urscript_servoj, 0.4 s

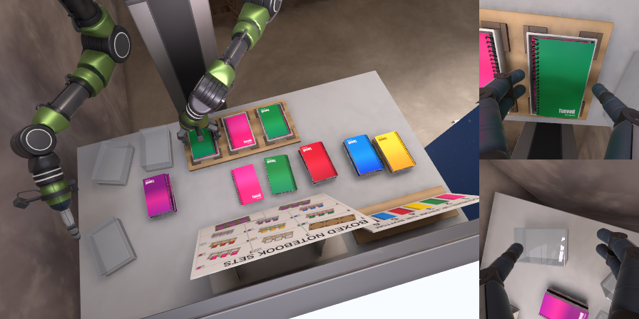R joints 32 -12 112 34 -55 111, 468 -421 160, 30 -29 -91, -91 -37 -19, 102, tips 0 -60 146, 12 59 147, -12 59 146. L joints -43 -19 106 32 -61 122, 274 -26 56, 4 0 -100, -2 -100 0, 92, tips 0 55 145, 12 -54 147, -12 -54 146. Torso joints 760. Base. Camera 755 26 881, -40 6 -91, 27 96 -6
servoj([0.5656, -0.2130, 1.9599, 0.5851, -0.9644, 1.9355]) # right
rq_move(49) # right
set_thumb([0.000, -0.060, 0.146]) # right
set_index([0.012, 0.059, 0.147]) # right
set_middle([-0.012, 0.059, 0.146]) # right
servoj([-0.7560, -0.3246, 1.8452, 0.5501, -1.0575, 2.1343]) # left
rq_move(69) # left
set_thumb([0.000, 0.055, 0.145]) # left
set_index([0.012, -0.054, 0.147]) # left
set_middle([-0.012, -0.054, 0.146]) # left
set_torso([0.760])
set_base([0.000, 0.000, 0.0000])

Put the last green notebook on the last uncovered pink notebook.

rq_move(48) # right
set_thumb([0.000, -0.060, 0.145]) # right
set_middle([-0.012, 0.060, 0.146]) # right
servoj([-0.6014, -0.3041, 1.9561, 0.5686, -1.2663, 2.0899]) # left
rq_move(57) # left
set_thumb([0.000, 0.058, 0.145]) # left
set_index([0.012, -0.057, 0.147]) # left
set_middle([-0.012, -0.057, 0.146]) # left
set_base([0.000, 0.000, -0.0002])
